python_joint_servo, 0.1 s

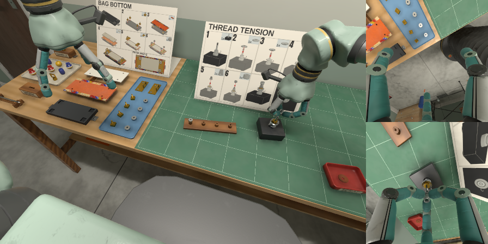R joints 105 25 -113 81 -101 91 -108, 571 -153 904, 0 0 -100, 67 -74 0, 10, tips 0 -13 132, 11 6 132, -12 6 132. L joints 126 71 -97 116 -121 139 -95, 360 379 1070, 0 0 -100, 0 -100 0, 142, tips 0 82 147, 71 -41 147, -71 -41 147. Torso joints 302. Base. Camera 98 26 1332, 60 21 -77, 32 -95 0
right.servo_j([1.826, 0.443, -1.970, 1.418, -1.764, 1.581, -1.878])
right.gripper.move(0.010)
right.move_thumb(0.000, -0.013, 0.132)
right.move_index(0.011, 0.006, 0.132)
right.move_middle(-0.012, 0.006, 0.132)
left.servo_j([2.194, 1.240, -1.693, 2.026, -2.106, 2.431, -1.663])
left.gripper.move(0.142)
left.move_thumb(0.000, 0.082, 0.147)
left.move_index(0.071, -0.041, 0.147)
left.move_middle(-0.071, -0.041, 0.147)
torso.move(0.302)
base.move(0.000, 0.000, 0.000)

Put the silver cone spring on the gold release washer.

right.servo_j([1.811, 0.442, -1.971, 1.418, -1.770, 1.567, -1.869])
right.gripper.move(0.000)
right.move_thumb(0.000, -0.011, 0.130)
right.move_index(0.007, 0.004, 0.130)
right.move_middle(-0.008, 0.005, 0.130)
